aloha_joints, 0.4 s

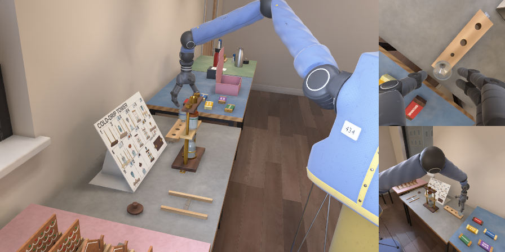R joints 30 123 -67 93 -58 27 79, 237 -997 140, -1 1 -100, 100 -8 -1, 68, tips 0 -46 177, 15 45 178, -15 44 178. Torso joints 554. Base. Camera 1035 493 744, -45 -80 -40, -88 47 6
[0.526, 2.145, -1.161, 1.615, -1.005, 0.467, 1.370, 0.44, 0.000, -0.046, 0.177, 0.015, 0.045, 0.178, -0.015, 0.044, 0.178, 0.554, 0.000, 0.000, 0.000]

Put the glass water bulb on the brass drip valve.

[0.527, 2.139, -1.169, 1.612, -0.995, 0.455, 1.372, 0.45, 0.000, -0.046, 0.177, 0.015, 0.045, 0.178, -0.015, 0.044, 0.178, 0.554, 0.000, 0.000, 0.000]
